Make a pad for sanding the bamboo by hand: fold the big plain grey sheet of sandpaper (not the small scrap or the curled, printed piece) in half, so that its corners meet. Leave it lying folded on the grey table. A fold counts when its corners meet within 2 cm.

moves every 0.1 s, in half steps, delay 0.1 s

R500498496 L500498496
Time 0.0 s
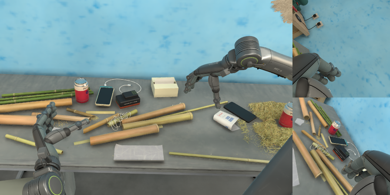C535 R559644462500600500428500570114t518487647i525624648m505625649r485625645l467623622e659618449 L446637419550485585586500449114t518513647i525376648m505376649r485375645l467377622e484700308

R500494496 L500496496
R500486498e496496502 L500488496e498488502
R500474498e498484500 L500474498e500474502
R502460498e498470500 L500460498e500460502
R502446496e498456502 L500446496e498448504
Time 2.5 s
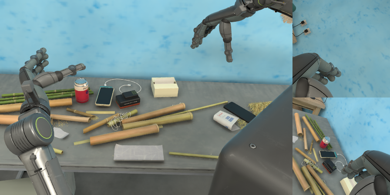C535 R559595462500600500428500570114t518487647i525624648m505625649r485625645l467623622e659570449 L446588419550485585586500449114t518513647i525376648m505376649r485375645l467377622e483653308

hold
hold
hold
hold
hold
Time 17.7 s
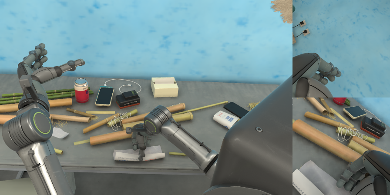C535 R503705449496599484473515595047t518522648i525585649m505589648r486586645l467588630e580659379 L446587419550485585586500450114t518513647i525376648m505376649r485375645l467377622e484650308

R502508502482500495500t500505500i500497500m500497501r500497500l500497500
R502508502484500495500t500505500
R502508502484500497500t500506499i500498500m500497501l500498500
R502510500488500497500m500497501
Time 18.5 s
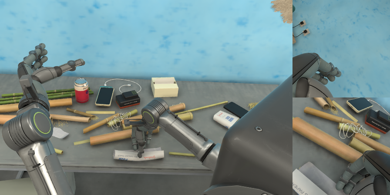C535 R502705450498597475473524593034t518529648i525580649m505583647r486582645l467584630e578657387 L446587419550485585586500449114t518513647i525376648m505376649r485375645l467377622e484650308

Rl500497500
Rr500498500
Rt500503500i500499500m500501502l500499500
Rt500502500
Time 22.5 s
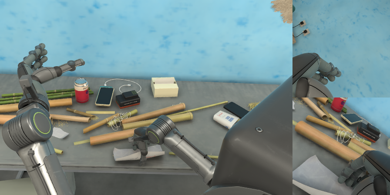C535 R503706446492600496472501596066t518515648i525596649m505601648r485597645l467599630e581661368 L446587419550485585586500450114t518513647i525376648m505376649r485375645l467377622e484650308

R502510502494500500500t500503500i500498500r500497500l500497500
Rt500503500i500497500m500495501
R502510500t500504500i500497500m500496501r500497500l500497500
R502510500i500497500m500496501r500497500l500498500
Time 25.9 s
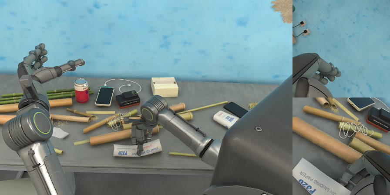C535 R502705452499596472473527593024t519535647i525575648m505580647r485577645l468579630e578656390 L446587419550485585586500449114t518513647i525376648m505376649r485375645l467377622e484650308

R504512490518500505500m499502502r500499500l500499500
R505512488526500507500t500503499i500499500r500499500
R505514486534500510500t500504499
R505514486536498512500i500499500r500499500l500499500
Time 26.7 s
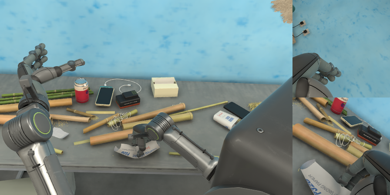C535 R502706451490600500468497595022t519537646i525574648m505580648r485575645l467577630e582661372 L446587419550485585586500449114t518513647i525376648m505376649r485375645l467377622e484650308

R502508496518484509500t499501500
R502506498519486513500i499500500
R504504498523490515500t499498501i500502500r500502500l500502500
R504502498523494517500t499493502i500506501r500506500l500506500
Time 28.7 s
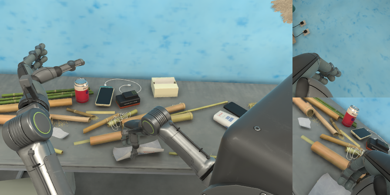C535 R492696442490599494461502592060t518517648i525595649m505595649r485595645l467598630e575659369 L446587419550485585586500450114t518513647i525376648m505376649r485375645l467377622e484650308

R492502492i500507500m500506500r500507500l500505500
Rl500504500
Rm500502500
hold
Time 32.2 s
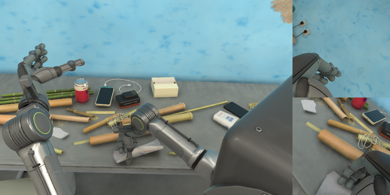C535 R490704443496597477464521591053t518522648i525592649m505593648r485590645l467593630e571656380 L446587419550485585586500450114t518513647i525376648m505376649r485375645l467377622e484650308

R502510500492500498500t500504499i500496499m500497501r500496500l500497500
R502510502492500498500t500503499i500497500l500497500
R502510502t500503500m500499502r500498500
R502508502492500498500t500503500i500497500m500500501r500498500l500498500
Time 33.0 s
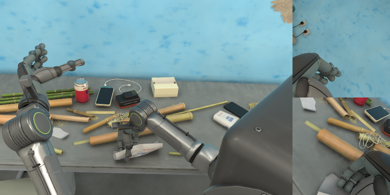C535 R489704445498596471464526590037t518530647i525584648m505584647r485583644l467586630e569654386 L446587419550485585586500450114t518513647i525376648m505376649r485375645l467377622e484650308

R502508502492500496500t500503500m500500502r500498500l500498500
R504508504490500496500i500498500r500498500l500497500
R504510504490500496500t500503500i500498500m500500501r500497500l501497500
R504510504490500496500t500503500i500498500m500500501r500497500l501497500
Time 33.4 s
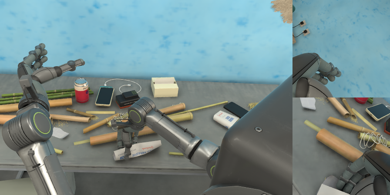C535 R489704446500595468464530589031t518532647i525581648m505581647r485581644l467583630e568653389 L446587419550485585586500450114t518513647i525376648m505376649r485375645l467377622e484650308

R502508502490500496500t500503499
R502508502t500503499i500499500m500501501r500498500l500498500
R504508502492500498500t500503499i500499500r500498500l500498500
R504510502t500502500
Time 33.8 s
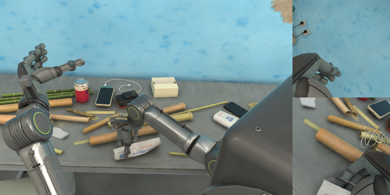C535 R488705447501593464465534587025t519535646i525578648m505578647r485577644l467580630e567652392 L446587419550485585586500450114t518513647i525376648m505376649r485375645l467377622e484650308

R504510502494500498500m500502502
Rl500499500
R504508500t500502500i500500501m499503502
Rm499503502r500499501l500498500
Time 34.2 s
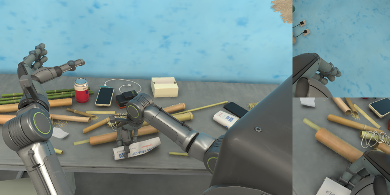C535 R488705447502593463465535587022t519536647i525576648m505576647r485576644l467579630e567651394 L446587419550485585586500450114t518513647i525376648m505376649r485375645l467377622e484650308

R504508498t500503500m499503502
Ri500500501m500502502r500499500l500498500
Rt500503500m500502502r500499500l500498500
Ri500499500m500502502r500498500l500498500
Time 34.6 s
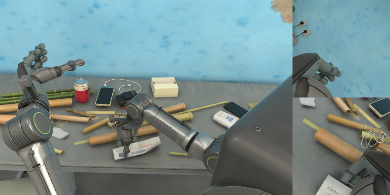C535 R488705448502593463465535587019t519538647i525574648m505575647r485574644l467577630e567651394 L446587419550485585586500449114t518513647i525376648m505376649r485375645l467377622e484650308

Rt500503500m500501502l500498500
Ri500499500r500498500l500498500
Rt500503499
Rt500504499i500499500m500501501r500498500l500498500
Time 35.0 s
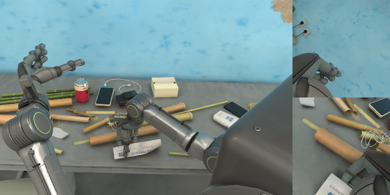C535 R488705448502593463465535587016t519539647i525573648m505573647r485572645l467574630e567651394 L446587419550485585586500449114t518513647i525376648m505376649r485375645l467377622e484650308

Rt500503499
hold
Rt500501500
hold
R504508494500500500500t499500500
R504508494504500502500i500501500l500499500
R504508492512500505500i500500501
R506508490520500509500
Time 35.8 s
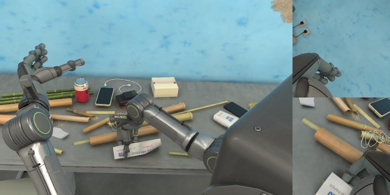C535 R488705448501593464465534587015t518539647i525572648m505572647r485571645l467573630e567651393 L446587419550485585586500449114t518513647i525376648m505376649r485375645l467377622e484650308

R507510488530500511500t500504499
R507512486537500514500i500499500m500502501r500499500
R507514486541502516500t501505499m500501501
R507514488539500516500
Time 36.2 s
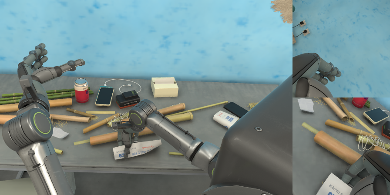C535 R488706447494598483463514592014t518538647i525571648m505571647r485570644l467572630e571656381 L446587419550485585586500449114t518513647i525376648m505376649r485375645l467377622e484650308

R506512490535500516500i500501500
R506512492529498513500t500502500i500502500m499503502r500503500l500503500
R504510494523498515500t499497501i500505501m499506503r500506500l500507500
R504508498519496515500t499497501i500503501m500504502r500506500l500505500
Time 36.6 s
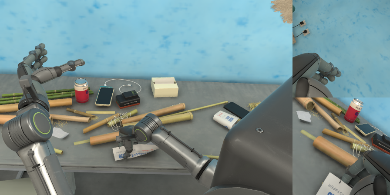C535 R488706447487599498463496593014t519539647i525572648m505572648r485571644l467574630e574659370 L446587419550485585586500449114t518513647i525376648m505376649r485375645l467377622e484650308

R504508500519494517500t499493501i500505501m500507501r500507500l500506500
R504506502519492519500t500495501i500502500m500502500r500503501l500501500
R504506500517490519500t500493501i500503500m500503500r500503500l500503500
R504502500515490519500m500501500l500501500
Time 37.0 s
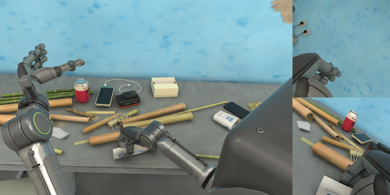C535 R488705448478597507460484590025t517535648i525577649m505578649r485578645l467579630e579661366 L446587419550485585586500449114t518513647i525376648m505376649r485375645l467377622e484650308

R504496500511492515500t500493500i500503500m500503500r500503500l500504500
R504488500507492512500m500502500l500502500
R504478498500494508500t500493500i500503500m500503500r500503500l500503500
R504466496494494502500m500501500
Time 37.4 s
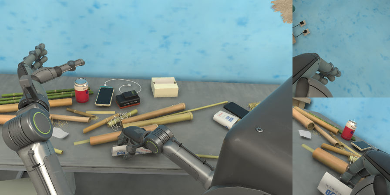C535 R488704448470595511457477587034t517528648i525580649m505581649r485581645l467583630e582662365 L445588419550485585586500449114t518513647i525376648m505376649r485375645l467377622e484650308

R510460496490496498500i500504500m500504500r500504500l500504500
R518460499486498493500t500502500m500502500r500503500l500502500
R530464503486502489500t500499500i500504500m500504500r500504500l500505500
R544468508485506485500t500501500m500502500l500501500
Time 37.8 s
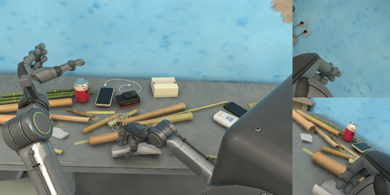C535 R490699448472596505456482588039t518526648i525584649m505584649r485584645l467586630e583662368 L446587419550485585586500449114t518513647i525376648m505376649r485375645l467377622e484650308

R556474509485510483500t500497500i500503500m500504500r500504500l500504500
R566478511487512481500t500499500m500502500r500502500l500501500
R574486511489512481500t500497500i500503500m500503500r500503500l500504500
R580494512491512484500t500499500i500501500m500501500r500501500l500501500
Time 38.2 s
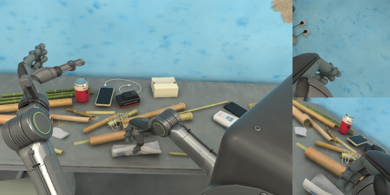C535 R500694449481598499460494591044t518525648i525587649m505587649r485588645l467589630e586662372 L446587419550485585586500449114t518513647i525376648m505376649r485375645l467377622e484650308

R582502510493512488500t500497500i500503500m500503500r500503500l500504500
R578506509494510490500t500499500i500501500m500501500r500501500l500501500
R566506507496508492500t500497500i500503500m500503500r500503500l500503500
R550506504t500494500i500505500m500505500r500505500l500506500
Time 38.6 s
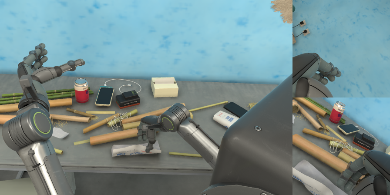C535 R513695451487599496465499594049t517523648i525589649m505590649r485590645l467592630e593662374 L446587419550485585586500449114t518513647i525376648m505376649r485375645l467377622e484650308

R532504501t500491500i500509500m500508500r500508500l500509500
R518502501t501490500i500510500m500510500r500510500l501506500
Rm500507500r500507500l501505500
Rl500504500
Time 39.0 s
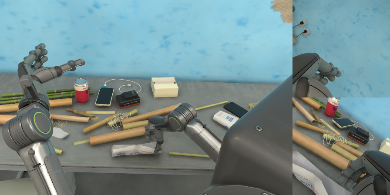C535 R517696451488599496466500594068t518513648i525599649m505599649r485600645l467600630e596663375 L446587419550485585586500449114t518513647i525376648m505376649r485375645l467377622e484650308

Rt500498500
hold
Rt499500500i500499500m500499500l500499500
R498500498498502498500l500500499
R498506498496506498500t500501500i500501500l500501500
R494514500492508498500t500502500i500500499r500499500l500499500
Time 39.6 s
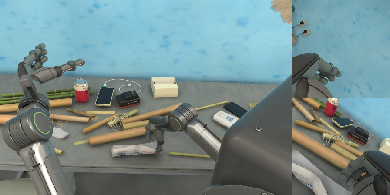C535 R517696451489599495467501594071t517511648i525600649m505600649r485601645l467604630e596662375 L446587419550485585586500449114t518513647i525376648m505376649r485375645l467377622e484650308

R494522502488510495500t500501500i500501500l500499500
R492530504482512495500t500502500i500499500m500499500r500498500l500497500
R494534506480510493500t500501500i500499500r500499500
R496534506478508493500i500498500
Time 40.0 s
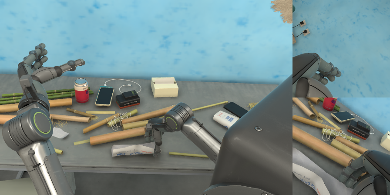C535 R516701452491599487473510596069t518513648i525600649m505600649r485600645l467602630e593662379 L446587419550485585586500450114t518513647i525376648m505376649r485375645l467377622e484650308

R498528506482504495500
R500520500486502495500
R500512494
R503512484
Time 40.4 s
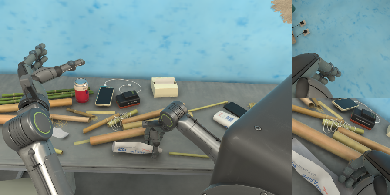C535 R515704452493598480475518595068t518513648i525599649m505598648r485600645l467602630e592660384 L446587419550485585586500450114t518513647i525376648m505376649r485375645l467377622e484650308

R505512478
R505510476494500500500
R505510476
R505510480m500502502
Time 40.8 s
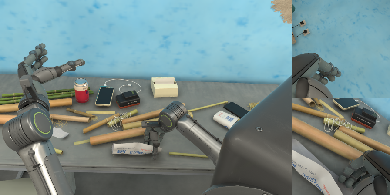C535 R515704450493598480475518595068t518513648i525599649m505598648r485600645l467602630e592661382 L446587419550485585586500450114t518513647i525376648m505376649r485375645l467377622e484650308

hold
hold
hold
Rm500501502
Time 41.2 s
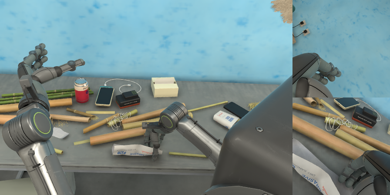C535 R515704449493598480475518595068t518513648i525599649m505599649r485600645l467602630e592661381 L446587419550485585586500449114t518513647i525376648m505376649r485375645l467377622e484650308

Rm500501503
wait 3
Rm500502502
hold
Ri500499500m500501502r500499500
hold
R502514492t500502500i500498500m500499501r500498500l500499500
R502514494t500504500m500499500r500495500l500496500
R502514496t500506500i500497500m500498500r500494500l500494500
R502512498492500498500t500507500i500497500m500498500r500495500l500494500
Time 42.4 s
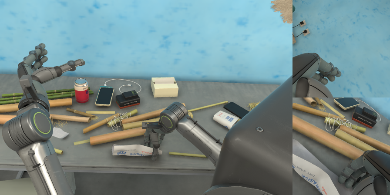C535 R515704450493598480475518595063t518516648i525597649m505596648r485595645l467598630e592661381 L446587419550485585586500450114t518513647i525376648m505376649r485375645l467377622e484650308

R502510498t500505500i500497500m500498501r500496500
R502510500492500498500t500505500i500497500m500498501r500496500l500497500
R502510500492500500500i500497500m500498502r500496500l500497500
R502510500t500504499i500496500m500498501r500497500l500496500
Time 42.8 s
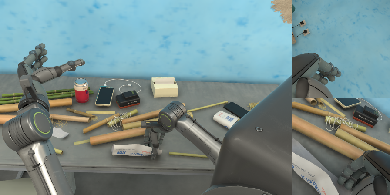C535 R515704451494597477475520595051t518523648i525592649m505592648r485590645l467592630e591660383 L446587419550485585586500450114t518513647i525376648m505376649r485375645l467377622e484650308

R502510500492500500500m500498501r500497500l500496500
R502510500t500504499i500496500m500498501r500497500
R502510500492500498500t500503500r500497500l501497500
R502510500t500503500i500497500m500499501r500497500
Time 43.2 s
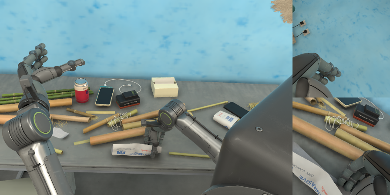C535 R515704451494597475475522594043t518527647i525588649m505588647r485586645l467588630e591660385 L446587419550485585586500449114t518513647i525376648m505376649r485375645l467377622e484650308

R502510500492500498500t500503500i500497500m500499501l500497500
R502508500t500503500m500499501r500497500
R502508502492500498500t500503500i500498500l500497500
R502508502492500498500t500503500i500498500m500500501r500498500
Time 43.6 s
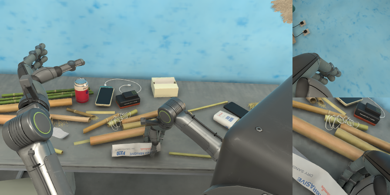C535 R514704452494596473475524594037t518529647i525585649m505584647r485583645l467586630e591659388 L446587419550485585586500450114t518513647i525376648m505376649r485375645l467377622e484650308

R502508502490502498500t500503500i500498500m500500501r500498500l500497500
R502508502m500500501r500498500
R502508502492500498500t500503499i499499500m500500501r500498500l500498500
R502508502492500498500i500499500m500500501r500498500l500498500
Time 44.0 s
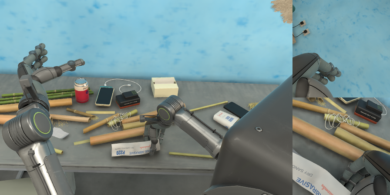C535 R514705453495595470476528593030t518533647i525581648m505581647r486580644l467583630e590658391 L446587419550485585586500450114t518513647i525376648m505376649r485375645l467377622e484650308

R502508502492500498500t500503500i500499501
R502508500r500499500
R502508500494500498500m500501502l500499500
R502508500t500502500i500499500m500500502r500498500l500497500
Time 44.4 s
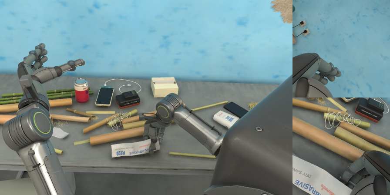C535 R514705454495594467476531592027t518534647i525579648m505579647r486579644l467581630e590657393 L446587419550485585586500450114t518513647i525376648m505376649r485375645l467377622e484650308

R502510500t500503499r500497500
Ri500499500m500500501l500497500
Rr500498500
Rt500502500
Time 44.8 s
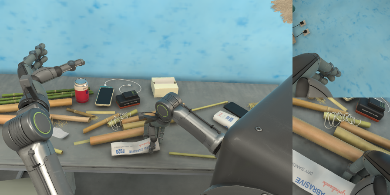C535 R514705455496594467476531592021t519537646i525576648m505576647r486575644l467578630e589657394 L446587419550485585586500450114t518513647i525376648m505376649r485375645l467377622e484650308

hold
hold
Rt500502500i500500501m499501502r500499500l501499500
hold
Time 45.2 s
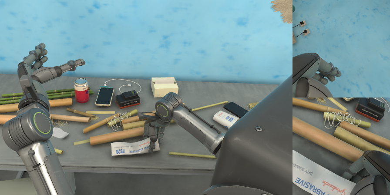C535 R514705455496594467476531592020t519538647i525576648m505576647r486575644l467578630e589657394 L446587419550485585586500449114t518513647i525376648m505376649r485375645l467377622e484650308

Rt500502500l500498500
Rt500503500i500499500m500501501r499498501l500498500
Rt500501500i499500500l500498500
Ri500501500r500498500l500498500
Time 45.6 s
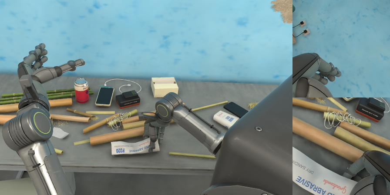C535 R514705455496594467476531592017t519539647i525574648m505574647r485573645l467575630e589657394 L446587419550485585586500449114t518513647i525376648m505376649r485375645l467377622e484650308

Rt499499500r500498500
Rr500499500
Rt500499501
Rt500499501i500502501
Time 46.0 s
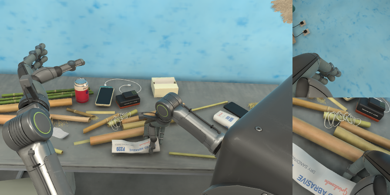C535 R514705455496594467476532592019t518537647i525574648m505573647r485571645l467574630e589657394 L446587419550485585586500449114t518513647i525376648m505376649r485375645l467377622e484650308

hold
Rt500499500m500503502r500502500l500502500
Rt500499500i500503501m500504502r500505500l500505500
R504506492500500500500t500496500i500505501m500506502r500508500l500508500
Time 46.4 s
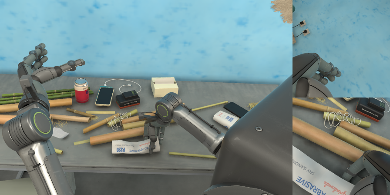C535 R514705455496594467476531592021t518535648i525574648m505574647r485573645l467576630e589657394 L446587419550485585586500449114t518513647i525376648m505376649r485375645l467377622e484650308

R504506490502500500500t500498500i500504501m500504502r500505500l500505500
R505506488504500500500t500495500i500508501m500509502r500508500l500506500
Rt500499500i500505501m500506502r500505500l500501500
R504506490502500500500t500497500i500509501m499510502r500508500l500503500
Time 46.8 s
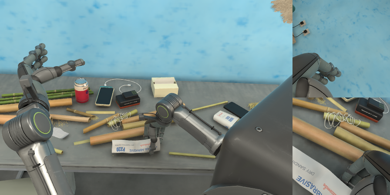C535 R514705454496595469476530593028t518531648i525577649m505577648r485580644l467583630e589657392 L446587419550485585586500449114t518513647i525376648m505376649r485375645l467377622e484650308

Ri500509501m499510502r500507501
Ri500509501m499510502
R502508496500500500500i500508501m500509503r500505501
R502510496m500508503
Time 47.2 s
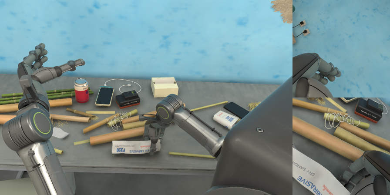C535 R514704453496595470476529593034t518530648i525582649m505581648r485584644l467584630e589658391 L446587419550485585586500449114t518513647i525376648m505376649r485375645l467377622e484650308

Rm500508503r500503501
Rr500502501
Rm500508503
hold
Rt500499500i500506502m500509504r500502501l500501500
R504510496496498500500
R504508498492498500500i500507502m500510504l500502500
